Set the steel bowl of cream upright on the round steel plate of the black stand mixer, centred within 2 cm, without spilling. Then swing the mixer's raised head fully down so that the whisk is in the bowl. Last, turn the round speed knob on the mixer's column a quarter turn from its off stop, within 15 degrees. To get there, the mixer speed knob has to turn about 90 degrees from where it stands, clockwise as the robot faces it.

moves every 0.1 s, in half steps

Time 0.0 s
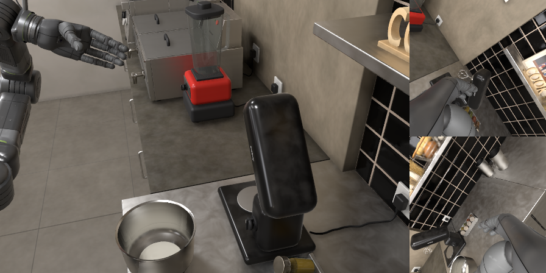C533 R417590298537524590580542456096t515488623i521606624m504606625r487607622l472604602e352636238 L446567435577519439448462423096t515512623i521394624m504394625r487393622l472396602e370610486

R502500496 L502498496r500501500
L506502502504498496500t500494501i500506501m500506500r500506500l500504502
L512508509512494492500t500489501i500511501m500512500r500512500l500509504
L523518521523490485500t500488501i500512501m500512500r500512500
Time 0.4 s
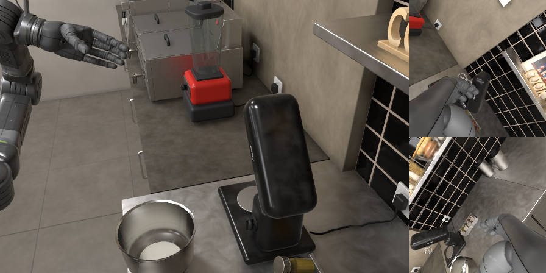C533 R417590298537524590580542456096t515488623i521606624m504606625r487607622l472604602e352636238 L448569437579519442449468420086t515504624i521403626m504402625r487402622l472402605e370611487

L533524529531488479500t500487500i500512500m500512500r500512500
L539526526541490472500i500507500m500507500r500506500l501505503
L541526522547492468500t500490500i500504500m500503500r500506500l501507503
L541524516553498468500t500498500m500502500r500502500l501508503
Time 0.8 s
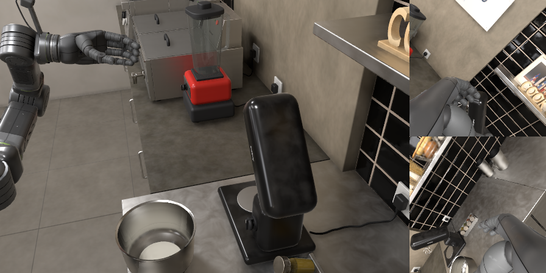C533 R417590298537524590580542456096t515488623i521606624m504606625r487607622l472604602e352636238 L455574443586518452451502413065t515492624i521412626m504411625r488412622l473409609e372621489

L540522510555504470500t500496500i500501500r500504500
L542520506555510472500t501484499i500509500m500505500r500503500
L544522504553514472500t500499500i500502500m500503500
L546526506553516472500t500496500i500503500m500503500
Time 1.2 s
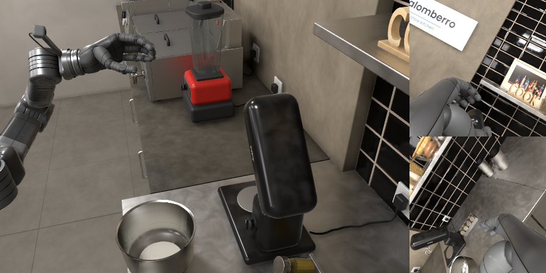C533 R417590298537524590580542456096t515488623i521606624m504606625r487607622l472604602e352636238 L464579445586519452449543425053t516484624i521417626m504415625r488415622l473413610e371633490

L548530510551518472500t499508500i500498500
L551536518551518470500
L549546522549518466500
L545558528549518464500
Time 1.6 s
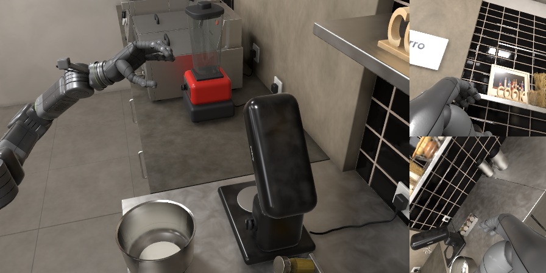C533 R417590298537524590580542456096t515488623i521606624m504606625r487607622l472604602e352636238 L473587449584518448454575452059t515490624i521416626m504416625r488415622l473413610e366642489

L539568530547518464500
L529582527547520466500
L517594519547526470500e480458501
R500500496 L504602506547532480500
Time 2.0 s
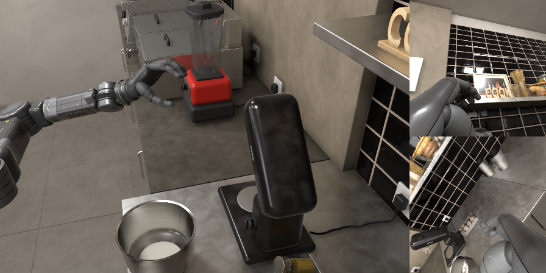C533 R417589298537524590580542456096t515488623i521606624m504606625r487607622l472604602e352636238 L478604455579518442468594485059t515490624i521416626m504416625r488415622l473413610e360639488

L494606492546538490500
L485606483542542500500
L479602479540544506500
L473600481538544510500
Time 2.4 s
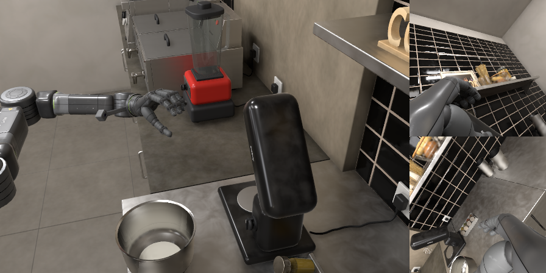C533 R417590298537524590580542456096t515488623i521606624m504606625r487607622l472604602e351636238 L475623452564534431469594517059t515490624i521416626m504416625r488415622l473413610e363628489

L467598483537544513500e538468500
L461596488534544511500
L456596492532544509500
L452590498528544505500
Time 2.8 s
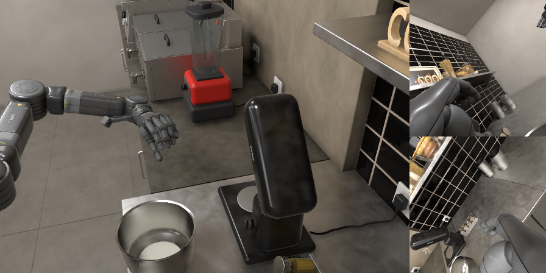C533 R417590298537524590580542456096t515488623i521606624m504606625r487607622l472604602e352636238 L466646450537556426474583550059t515490624i521416626m504416625r488415622l473413610e370623489

L448586504524544503500
L452572506520540501500
L460556506516532501500
L474534503510522500500
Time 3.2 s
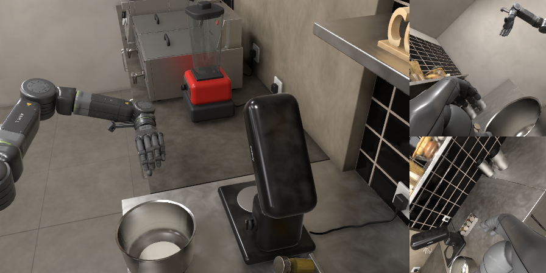C533 R417590298537524590580542456096t515488623i521606624m504606625r487607622l472604602e352636238 L456660452519566427487575565059t515490624i521416626m504416625r488415622l473413610e377623489

L488516500
L498502498
hold
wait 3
L502496494
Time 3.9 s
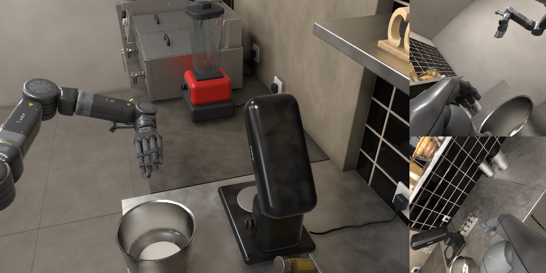C533 R417590298537524590580542456096t515488623i521606624m504606625r487607622l472604602e352636237 L455661452517566427489575566059t515490624i521416626m504416625r488415622l473413610e378623489

hold
L502496494
hold
hold
L500502496t500499500l500499500
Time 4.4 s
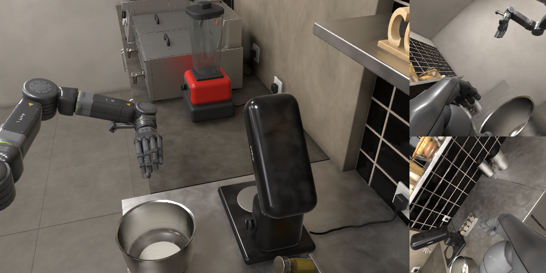C533 R417590298537524590580542456096t515488623i521606624m504606625r487607622l472604602e352636237 L455661452517566427489575566059t515490624i521416626m504416625r488415622l473413610e378623489

L498520490t500496500i500504500m500505500r500505500l500503500
L497540482502500502500e504514502
L497558474i500504500
L497566472t500492500i500503500l499502499
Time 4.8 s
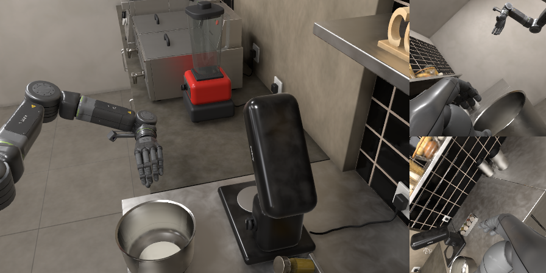C533 R417590298537524590580542456096t515488623i521606624m504606625r487607622l472604602e352636238 L455670448516567428488574566051t515486624i521420626m504420625r488420622l473416610e379625489

L497564472t500499500i500501500l499500500
L501554476l500501500
L503548478l500501500
L505546480t500498500i500503500m500503500r500503500
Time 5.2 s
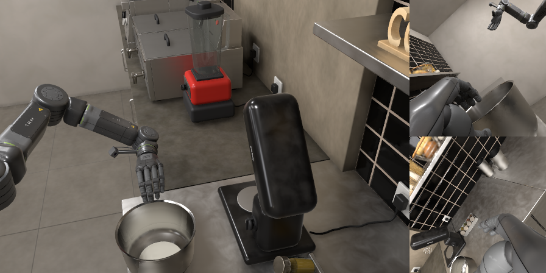C533 R417590298537524590580542456096t515488623i521606624m504606625r487607622l472604602e352636237 L455680445516567427488574566049t515485624i521421626m504420625r488420622l472418609e383628489

L505540480t500491500i500509500m500509500r500508500l500507500
L505532484t500488500i500512500m500512500r500512500l500511500e514518499
L504516490t501493499i500504499m500502499r500507500l500508500e506512500
Lt500501500i500502500m500501500r500501500l500500499
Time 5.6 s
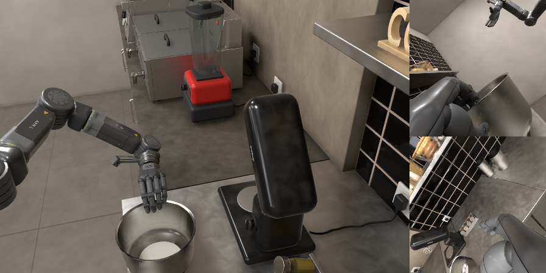C533 R417590298537524590580542456096t515488623i521606624m504606625r487607622l472604602e352636237 L456687442516567428488574566030t515475624i521430625m504429625r488430622l472428609e386631489

L500498496t500498500i500502500m500503500r500502500l500502500
Lt501491499i500507499m500504500l500504500
L500498498t500500501i500502500m500501500l500503500
Lt500498500i500502500m500501500l500502500
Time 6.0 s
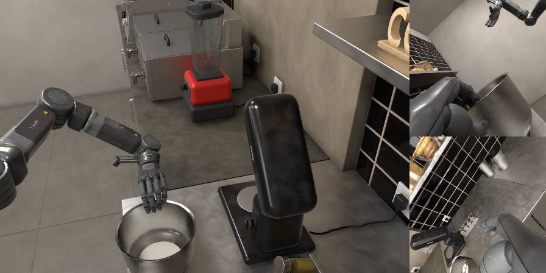C533 R417590298537524590580542456096t515488623i521606624m504606625r487607622l472604602e352636237 L456687442516567428488574566025t515473624i521434625m504432625r488432622l472430609e386630489

Lt500496499i500503500m500503500r500507500l500507500
Lt500492498i500505499m500504499
Lt499500500i500501500m500502500r500502500l500502500
Lt500504501i500503500m500504500r500504500l501499500
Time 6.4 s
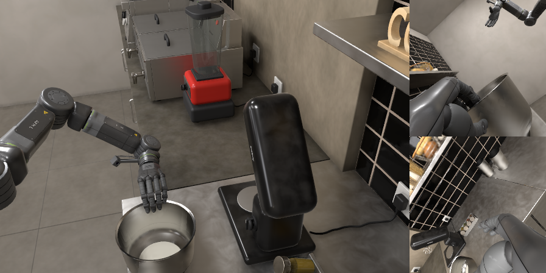C533 R417590298537524590580542456096t515488623i521606624m504606625r487607622l472604602e352636237 L456687442516567428489574566019t515470624i521437625m504435625r488437622l472433609e386630489

Lr500505500
Li500504500m500505500
Li500504500m500505500r500506500
Li500504500r500505500
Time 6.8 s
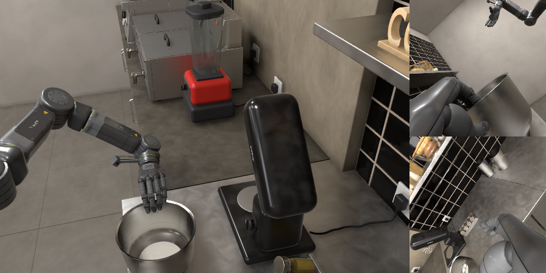C533 R417590298537524590580542456096t515488623i521606624m504606625r487607622l472604602e352636238 L456687442516567428489574566017t515473624i521442625m504441625r488444622l473432610e386630489

Li500504500m500505500r500506500
Li500504500m500505500
Li500504500m500505500r500501499
Li500499500m500505500
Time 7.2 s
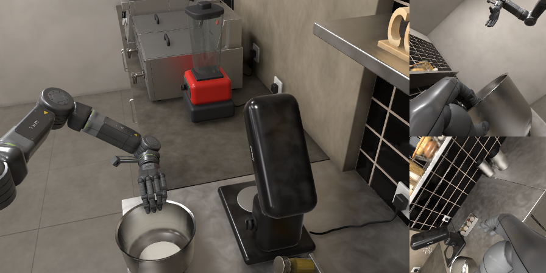C533 R417590298537524590580542456096t515488623i521606624m504606625r487607622l472604602e352636238 L456687442516567428489574566012t515473624i521445626m504447625r487447622l473432610e386630489

Lt500488498i500505498m500501499r500502499
Lt502476492i499511495m500503497r500503499l500501500
L500498498t503467486i499517492m500506496r501504498l500502499
Lt503471487i499517492r501506497
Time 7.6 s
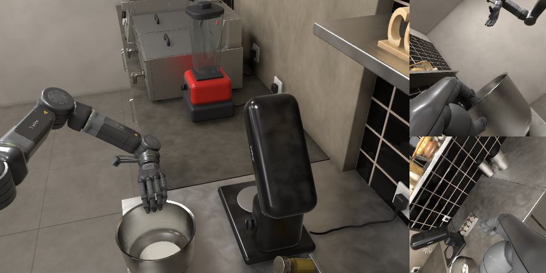C533 R417590298537524590580542456096t515488623i521606624m504606625r487607622l472604602e352636238 L456687442516567428488574567003t515466623i522447624m504449624r487447622l472432609e386630489

L500496496t503473489m501507497r501507497l500503499
L500486496i495515494r501506497l500502500
L500472496t500472488i493512495m501505498r501505498
L500450498496500496500t501471487m500504497l500502500
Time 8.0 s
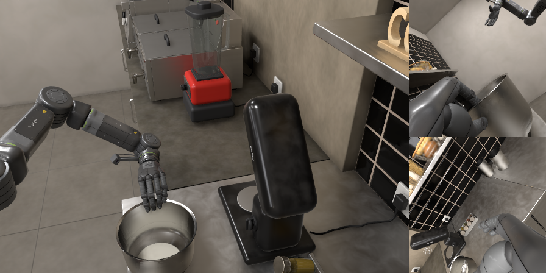C533 R417590298537524590580542456096t515488623i521606624m504606625r487607622l472604602e352636237 L456684442516568429488573567003t516467623i521447625m505450624r488449621l473434609e385629489

L498436500494498496500i498516493
L498428508492494494500
L503432518492486494500
L505452530494476496500
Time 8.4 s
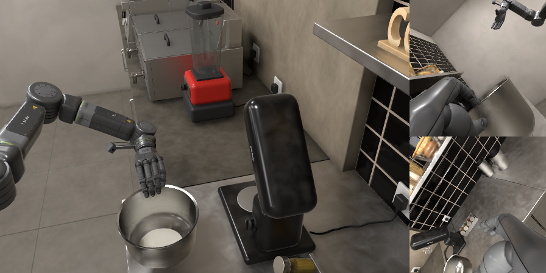C533 R417590298537524590580542456096t515488623i521606624m504606625r487607622l472604602e352636237 L456672444522567429486574565004t515468623i521447625m505450624r488448622l473435609e379626490

L508476540496468498500e450502500
L510490546496462498500
L510494546496460498500
L510494548496460498500
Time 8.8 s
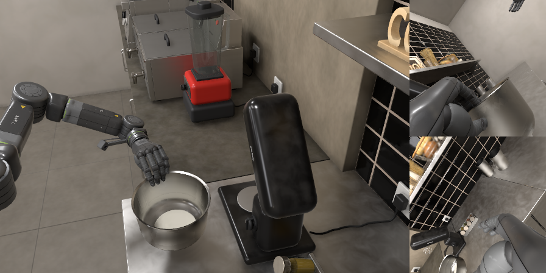C533 R417590298537524590580542456096t515488623i521606624m504606625r487607622l472604602e352636237 L459671454539567436470574560005t515468623i521446625m505450624r488448622l473435609e369625489

L510494546496462496500
L510492546496460496500
L510494546498460496500
L510494546498460498500
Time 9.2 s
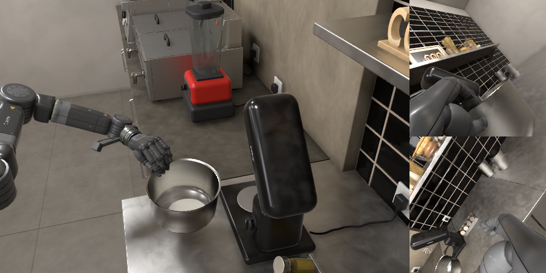C533 R417590298537524590580542456096t515488623i521606624m504606625r487607622l472604602e352636237 L462671464554567449455575549005t515468623i521446625m505449624r488448622l473435609e360625488

L512494544498464496500r501506497l500501500
L512492538498468496500
L509492530498474496500
L505492520498480496500
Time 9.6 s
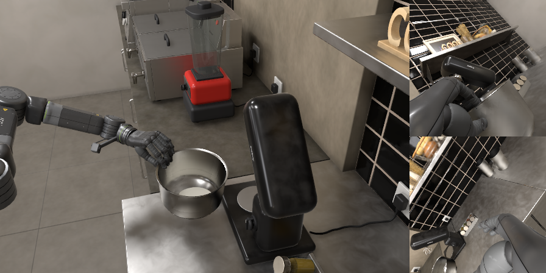C533 R417590298537524590580542456096t515488623i521606624m504606625r487607622l472604602e352636237 L464671472564567461446575539005t515468623i521446625m505450624r488448622l473435609e354626487

L502494512498486496500
L500494506
L500494500
L500492498500500494500
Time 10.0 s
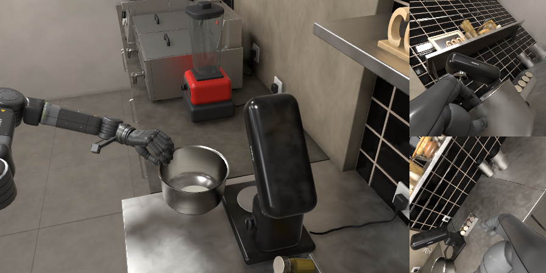C533 R417590298537524590580542456096t515488623i521606624m504606625r487607622l472604602e352636237 L464671474565567464444575536005t515468623i521446625m505450624r488449622l473435609e353627486

hold
hold
L514496497498498494500
L532498497496494492500
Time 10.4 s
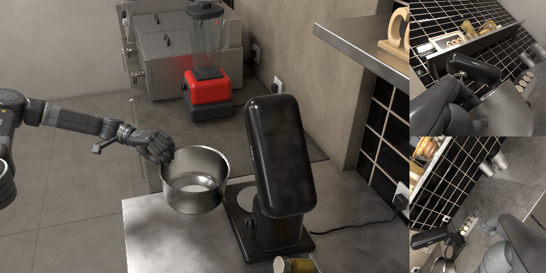C533 R417590298537524590580542456096t515488623i521606624m504606625r487607622l472604602e352636237 L466671474567566464445575536005t515468623i521446625m505449624r488448622l473435609e353628486

L556500498494490490500e534544511
L572500499492488490500e542550510
L582502499494488490500e552554510
L582500499494488492500e554546508
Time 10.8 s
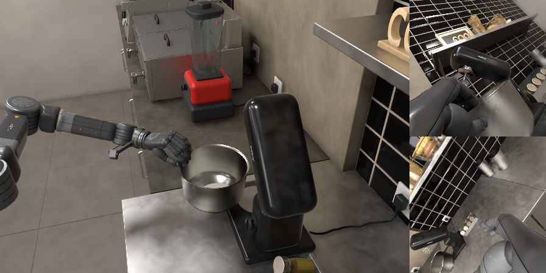C533 R417590298537524590579542456096t515488623i521606624m504606625r487607622l472604602e352637237 L480673474571562467445579528005t515468623i521446625m505450624r488449622l473435609e361635488

L580498501496488492500t504471488i498518492m500504498l500501500e556542506
L576498501498488494500e556532504
L574498501500490494500e558530500
L572496501500490496500e562526499
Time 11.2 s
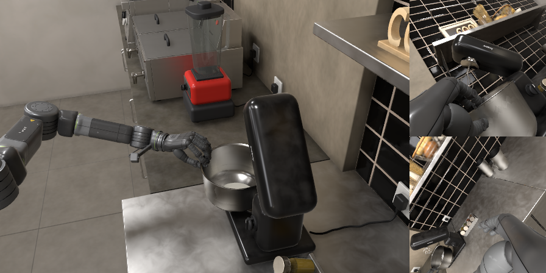C533 R417590298537524590580542456096t515488623i521606624m504606625r487607622l472604602e352636237 L496673475574561471444579523005t517469624i526448625m504450624r488449622l473435609e373640489

L570496503500492496500t503469487r500506497e556528496
L566498501500492496500e556528494
L552500502500494494500e548520494
L534506499500496494500i494516492r501507496l501502500e530520493
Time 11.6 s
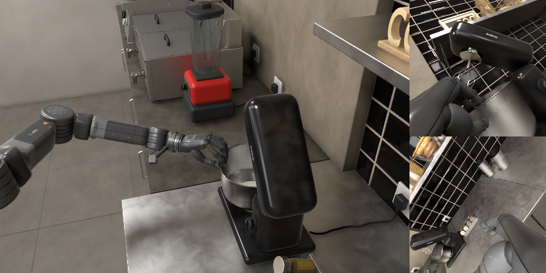C533 R417590298537524590580542456096t515488623i521606624m504606625r487607622l472604602e352636237 L508674476575561475443579521005t517469624i526448625m504450624r487449622l473435609e385643489

L514508497e516520495
L504512496502498500500t502477492i496514493m500503498r501505497l500501500e504522496
L500514498t502493498i504506498m500501499r500501500l500499500e502516498
Lt501502500i508500500m500499500r500497502l500498500
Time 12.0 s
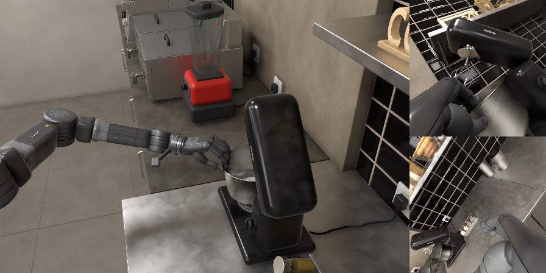C533 R416590298537524590580542456096t515488623i521606624m504606625r487607622l472604602e352636237 L509677475575561476442579521004t517467623i521447625m504450624r487450621l472436609e387646488

Lt500504500i506499500m500498500r500496501l500497500
Lt500504500i503499500m500498500r500497500l500497500
Lt500504500i501498500m500498500r500497500l500497500
Lt500505500i501494500m500492500r500492500l500496500
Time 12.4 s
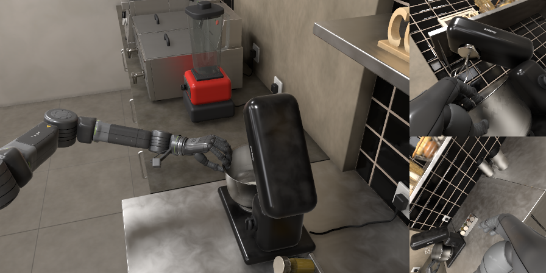C533 R417590298537524590580542456096t515488623i521606624m504606625r487607622l472604602e352636238 L510677476576561476443579521012t517472623i526443625m504446624r487445622l472433609e387646488

L496500498t499506501i499489500m500487501r500486500l501493500
Lt499502501i497488500r500489500l501495500
Lt499499501i494491499m500493501
Li496498500l500501500
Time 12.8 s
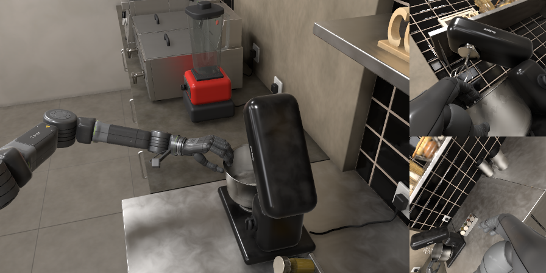C533 R417590298537524590580542456096t515488623i521606624m504606625r487607622l472604602e352636237 L509677476576561476443579521027t516475624i523431625m504434625r487433622l473427609e387647488

Lt499498500i498502500l500503500
hold
Li500502500
Ll500502500
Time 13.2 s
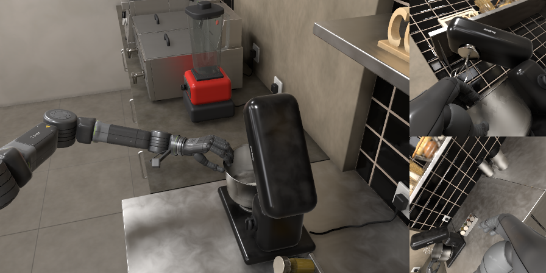C533 R417590298537524590580542456096t515488623i521606624m504606625r487607622l472604602e352636237 L510677476576561476443579521025t515473624i521433625m504433625r487433622l473429609e387647488

Ll500502500
L498488498t500506500i500494500m500493500r500493500l500495500
L492472500t500512500i500488500m500488500r501489500l499491500
L482454501m500489500r500489500l500489500
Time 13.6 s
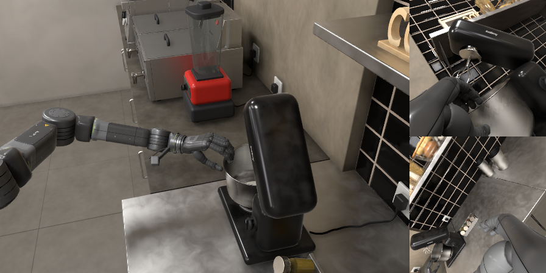C533 R417590298537524590580542456096t515488623i521606624m504606625r487607622l472604602e352636238 L509675476576561476443579521036t515479624i521427625m504427625r487427622l472425609e386645488

L470442499t500507500
L450440498
L426444495
L406448494
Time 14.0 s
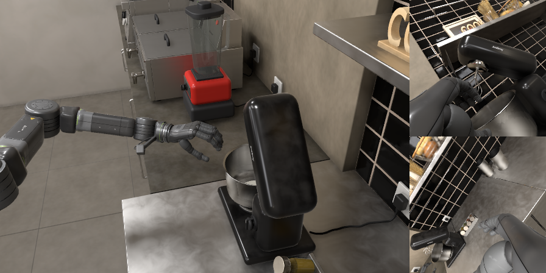C533 R417590298536524590580542456096t515488623i521606624m504606625r487607622l472604602e352636237 L500665476576561476443579521049t515485624i521421625m504421625r487421622l472418609e375639490

L398452492
L411450488502504502500t500505500i500495500m500495500r500495500l500496500
L443446478510510508500t500511500i500489500m500489500r500489500l501493500
L490440460518512511500t500515500i500485500m500485500r500484500l501490498
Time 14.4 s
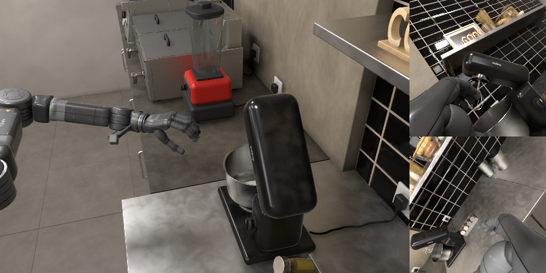C533 R416590298537524590580542456096t515488623i521606624m504606625r487607622l472604602e352636238 L482653474573564477441576526064t515493625i521413625m504413625r487413622l473412609e359628488

L536434440525508513500t500517500i500483500m500483500r501485499l500489496
L559430426528500509500t500517498i500484499m500483500r501486500l499487494
L559428418532488501500
L547432416536476493500r500493500
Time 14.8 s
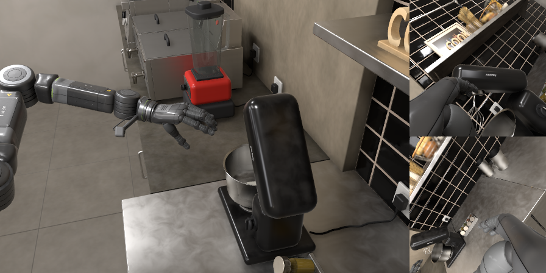C533 R417590298536524590580542456096t515488623i521606624m504606625r487607622l472604602e352636238 L493641460570571492437567539096t515511623i521395624m504395625r488396622l473400604e368611486

L533440419541468486500l499495497
L521458429545464480500e548506504
L516474443547464476500r500499500e560524508
L518484453545466468500e573542511
